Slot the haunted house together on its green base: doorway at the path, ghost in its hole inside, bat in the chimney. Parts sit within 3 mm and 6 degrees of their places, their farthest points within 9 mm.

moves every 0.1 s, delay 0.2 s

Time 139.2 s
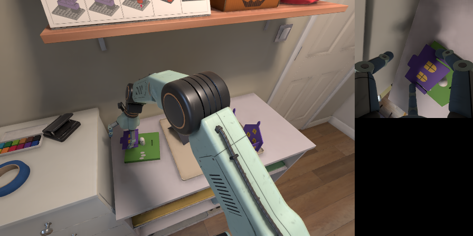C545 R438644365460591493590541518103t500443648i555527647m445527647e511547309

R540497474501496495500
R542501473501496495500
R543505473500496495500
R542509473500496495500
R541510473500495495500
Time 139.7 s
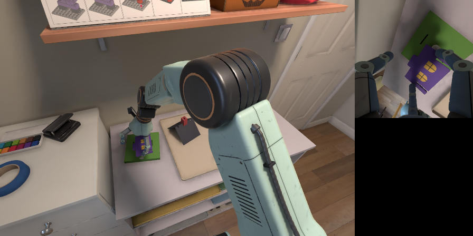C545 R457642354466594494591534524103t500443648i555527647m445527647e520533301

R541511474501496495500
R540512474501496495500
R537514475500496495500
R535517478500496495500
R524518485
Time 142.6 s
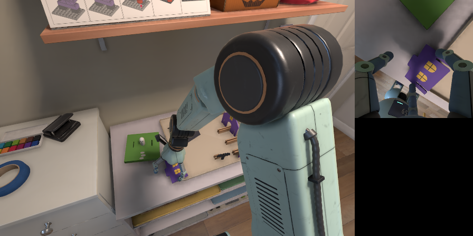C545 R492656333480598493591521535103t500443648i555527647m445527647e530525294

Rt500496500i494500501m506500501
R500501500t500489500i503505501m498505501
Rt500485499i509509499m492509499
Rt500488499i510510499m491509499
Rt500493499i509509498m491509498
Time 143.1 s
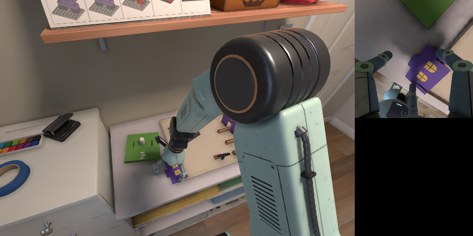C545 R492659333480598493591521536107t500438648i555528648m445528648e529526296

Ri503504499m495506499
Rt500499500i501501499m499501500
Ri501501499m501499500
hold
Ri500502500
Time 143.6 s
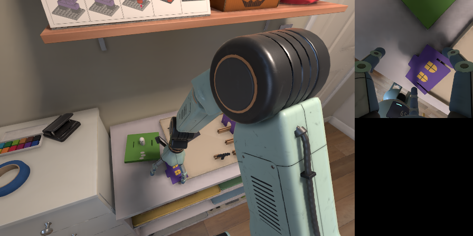C545 R492659333480598493591521536132t500426647i564536647m435539646e529526296

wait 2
R501490500499501501500t500512500i490495500m510494500
R503481501499501502500
R506482502499500504500t500510500i490494500m510494500
R507489502498500506500t500505500i490494500m510494500
R507493503497500506500t500504500i490494500m511494500
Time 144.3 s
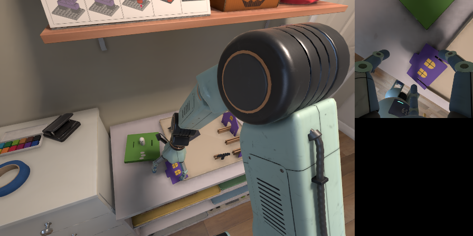C545 R493654333478597492591524535111t500437647i555532647m445532647e531524294

R507495503497500506500t500505500i490494500m510494500
R506496502498500506500t500507500i490494500m510494500
R506497502498500506500t500508500i490494500m510494500
R507498502498500506500t500509500i490494500m510494500
R507499503498500505500t500508500i490494500m510494500
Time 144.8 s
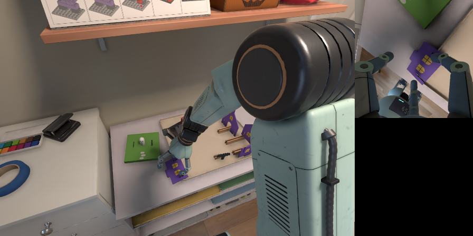C545 R496650334467594488587535534082t500445647i540523647m460523647e535523293

R506498503498500505500t500511500i489494500m510494500
R506498502498499505500t500512500i489494500m510494500
R506499502498500506500t500512500i489494500m510494500
R506499503498500506500t500513500i489494500m511494500
R506499503498500505500t500513500i495497500m505497500
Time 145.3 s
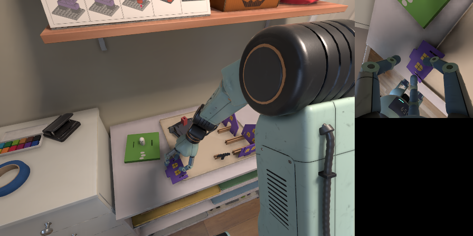C545 R499649335458589484583545533048t500462647i525515647m475515647e538523296

R506499502498500505500t500513500i495497500m505497500
R506499502498500506500t500503499i496497499m504498499
R506499503498500506500t500504498i491495497m509495497
R506500503498500505500t500503499i498499499m502499499
R506501502498500505500t500506499i496498498m503498498
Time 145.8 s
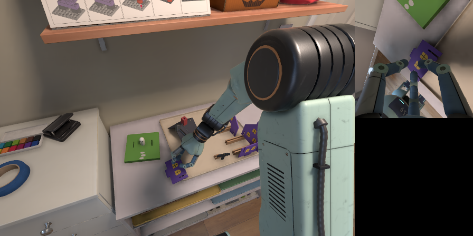C545 R502648337449584480578555531023t500477647i515509647m484509646e541525299

R506501502498500505500t500508498i494496497m505497497
R507502502498500505500t500499501i502501501m499501501
R507503502498500506500t500499501i505503502m495503502
R506503502498500506500t500498502m495503503
R506504502498500505500
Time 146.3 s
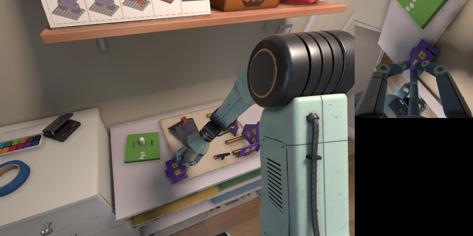C545 R506649338441577477572563529012t500483646i511506645m489507645e544528304

R506505502498500505500i502501501
R506507502498500505500
R505509502498500505500
R506510502498500505500
R506510502498500505500
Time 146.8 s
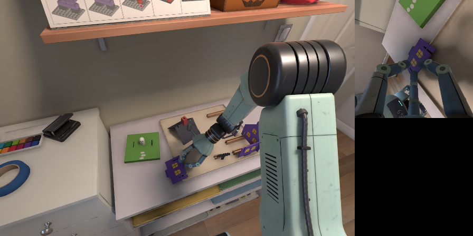C545 R508652339434570474565571526019t500482647i515509647m485509647e547533310

R505509502498500505500
R505508502499500505500
R504507502499500504500
R503506501499500503500
R502506501499500502500
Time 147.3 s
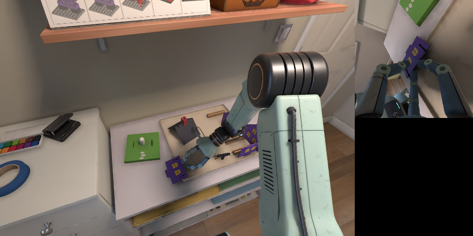C545 R511656340428563472558578523019t500482647i515509647m485509647e551540317

R502506501499500502500
R503505501499500502500
R503505501499500502500
hold
hold
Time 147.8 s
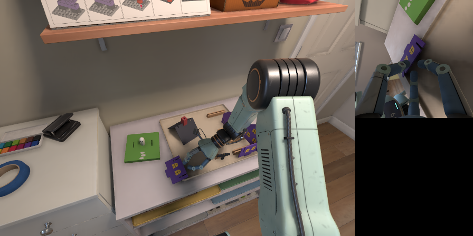C545 R513659341425559470555581522019t500482647i515509647m485509647e553545321

hold
R496502498
R492505497
R489505496
R489504496
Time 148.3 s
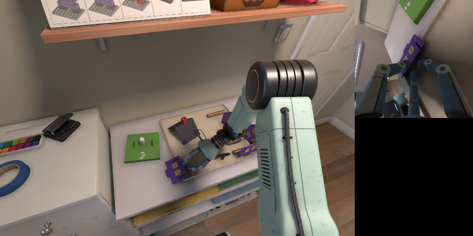C545 R512660340425559470554581522019t500482647i515509647m485509647e553546321

R489503496
R490503496
R494502497
hold
hold
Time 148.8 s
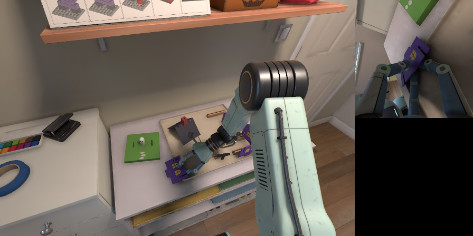C545 R506662338425559470555581522019t500482647i515509647m485509647e550546322

Rt500506500i495497500m504497500
hold
Rt500506500i495497500m505497500
Rt500506500i495497500m505497500
Rt500501499i495497499m505497499
Rt500500499i494496499m506496499
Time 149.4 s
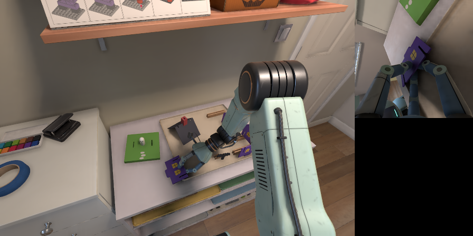C545 R506662338425559470554581522010t500488647i511507647m488507647e549547322

Ri493496499m507496499
Rt500502499i496497499m504497499
Rt500506497i494496496m505497496
Rt500510496i490494493m510494493
Rt500512494i487493491m513493491
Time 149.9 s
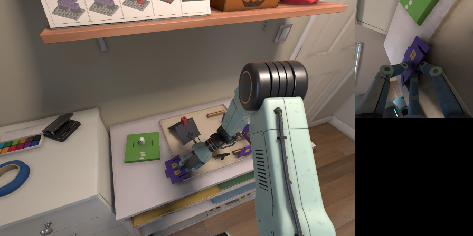C545 R506662338425559470554581522004t500487647i507504648m493504648e549547322

Rm512493492
Ri489493492
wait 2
R500497500
R500493500
R500491500
R500489500
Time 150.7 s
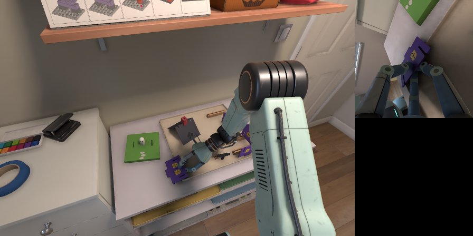C545 R506662338425559470554581522001t500489646i506504646m494504646e549546322

R500485500
R499482500501500499500
R498481499502500495500
R496482498503500491500
R493480498504500488500
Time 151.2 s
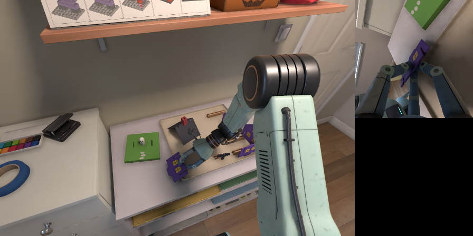C545 R506655338425559471555580522001t500489646i506504646m494504646e549541317

R492478497505500486500
R492476497505499485500
R492478497505499485500
R494483498504500488500
R496488498503500492500
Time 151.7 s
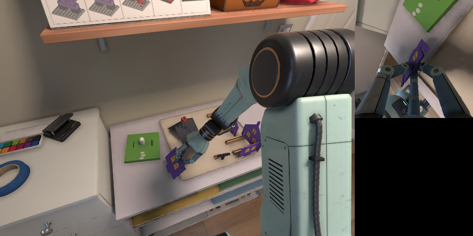C545 R503644337440577476571564528001t500489646i506504646m494504646e544526301

R498494500
R499498500
R500500500500500500500
hold
hold
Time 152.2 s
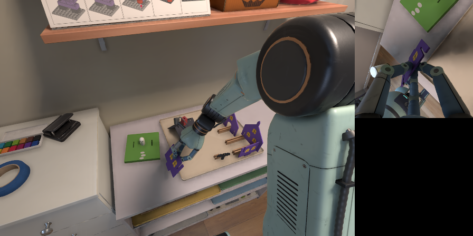C545 R501639336451585480579553531001t500489646i506504646m494504646e542521292

R500501500
Re499496505
Re499493509
Re498490512
R500502500e498490514
Re498489516
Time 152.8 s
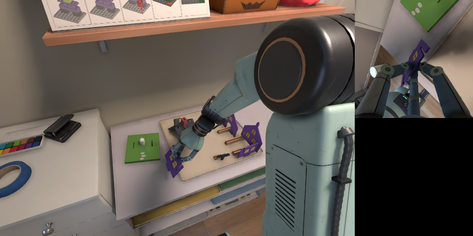C545 R501641337451585481579553532001t500489646i506504646m494504646e542522294

Re497488517
Re497488517
Re497488517
R500500499e498489516
R500499500e498490513
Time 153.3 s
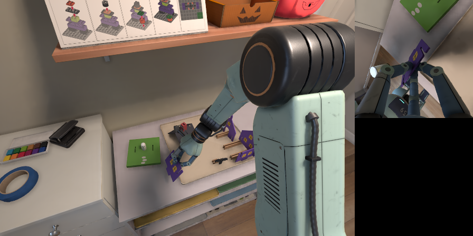C545 R501651337451585480579553531001t500489646i506504646m494504646e540526303

Re499494510
R500499499
R500499499
hold
hold
